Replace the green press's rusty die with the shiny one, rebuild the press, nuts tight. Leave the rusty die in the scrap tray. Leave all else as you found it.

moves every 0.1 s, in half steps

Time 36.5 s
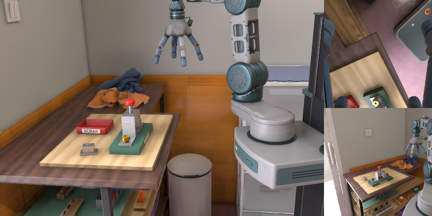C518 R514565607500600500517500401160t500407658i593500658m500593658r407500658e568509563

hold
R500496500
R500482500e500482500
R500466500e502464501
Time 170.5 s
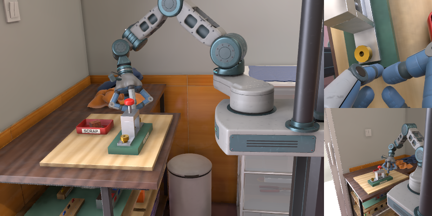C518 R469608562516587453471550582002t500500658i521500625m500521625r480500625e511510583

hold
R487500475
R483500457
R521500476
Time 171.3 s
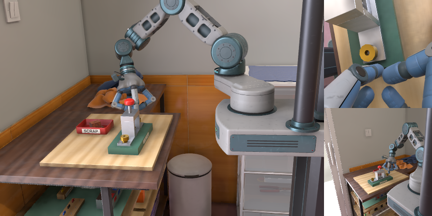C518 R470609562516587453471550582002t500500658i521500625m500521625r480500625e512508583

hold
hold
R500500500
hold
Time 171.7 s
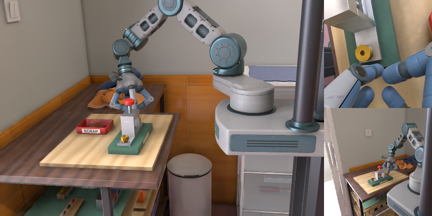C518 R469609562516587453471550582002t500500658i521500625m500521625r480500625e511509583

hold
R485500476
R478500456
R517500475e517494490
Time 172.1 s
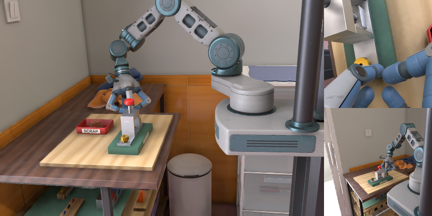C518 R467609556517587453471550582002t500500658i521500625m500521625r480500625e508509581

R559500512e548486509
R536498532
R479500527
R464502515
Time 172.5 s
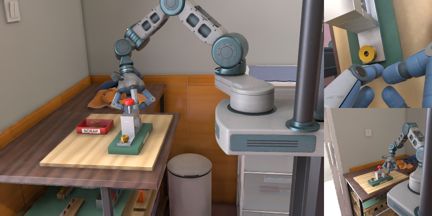C518 R469609562516587453471550582002t500500658i521500625m500521625r480500625e512509583

R487502508
hold
hold
R485500476
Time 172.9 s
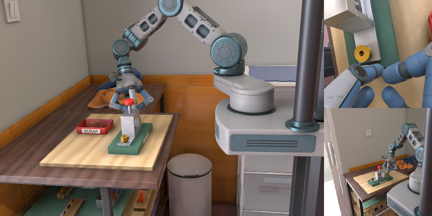C518 R469609562516587453472550582002t500500658i521500625m500521625r480500625e511510583

R483498457
R521498476
R559500512
R536500532
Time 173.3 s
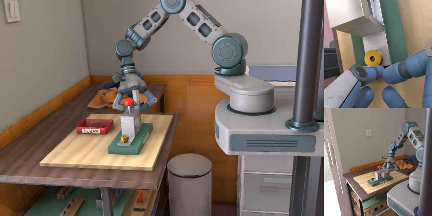C518 R474609560516587453471550582001t500501657i521500625m500521625r480500625e513507581

R479500527
R464502515
hold
R502498504
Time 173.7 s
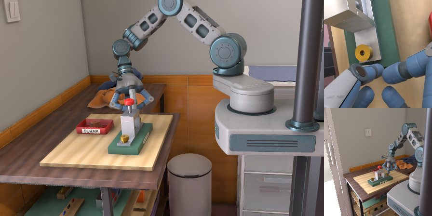C518 R469609562516587453471550582002t500500658i521500625m500521625r480500625e511509583

hold
R495500496
R486500472
R484500455
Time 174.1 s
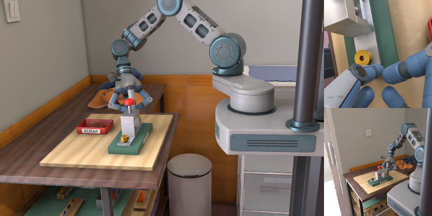C518 R468609560516587453472550582002t500500658i521500625m500521625r480500625e510509582

R521500476e517492490
R560500513
R536498532
R478500529
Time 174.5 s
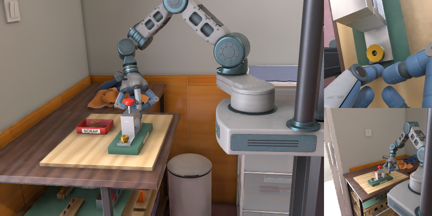C518 R473608561516587453471550582001t500500658i521500625m500521625r480500625e514507582

R462504517
hold
hold
hold
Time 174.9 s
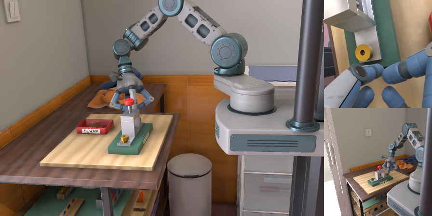C518 R469609562516587453471550582002t500500658i521500625m500521625r480500625e511509583

R499482502
R500460503502500501500
R502438504514494505500
R502422507526486509500
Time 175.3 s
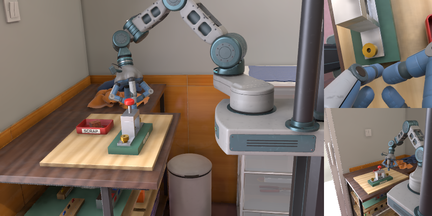C518 R469601563516589457469546583002t500500658i521500625m500521625r480500625e514505581

R504410511533482513500
R506408515536480515500e576452450
R506412515538478516500
R506420512537480518500
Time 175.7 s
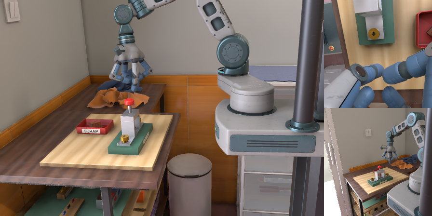C518 R470580567508599486451516586002t500500658i521500625m500521625r480500625e530494570

R506438509530482517500
R504458508523486513500
R502480507515492506500
hold
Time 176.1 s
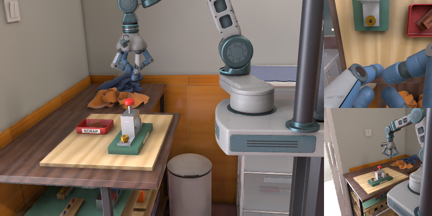C518 R471573569500600500444500583002t500500658i521500625m500521625r480500625e540489565

hold
hold
hold
Rt500486505i507500511m500507511r493500511
Rt500456510i528500529m500528529r472500529
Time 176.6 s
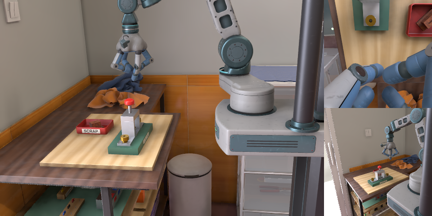C518 R471573569500600500444500583006t500497659i522500627m500522627r479500626e540489564

Rt500433506i555500533m500556533r444500533
Rt500431497i564500521m500564521r435500521
Rt500447491r452500507
Rt500470491i527500498m500526498r474500498
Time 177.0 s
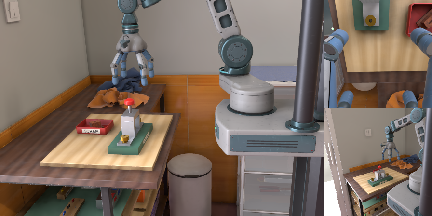C518 R471573569500600500444500583145t500420662i583500659m500583659r416500659e540489564

Rt500487495r490500498
Ri504500499
hold
hold
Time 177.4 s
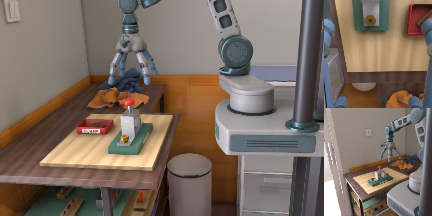C518 R471573569500600500444500583160t500407657i593500657m500593657r407500657e540489564

hold
hold
hold
hold
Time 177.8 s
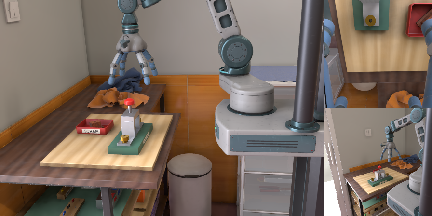C518 R471573569500600500444500583160t500407657i593500657m500593657r406500657e540489564

hold
hold
hold
hold
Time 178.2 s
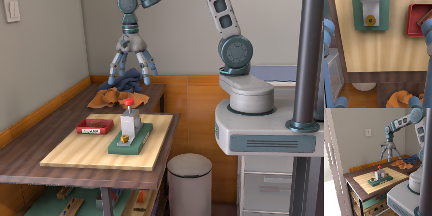C518 R471573569500600500444500583160t500407657i593500657m500593657r406500657e540489564

done
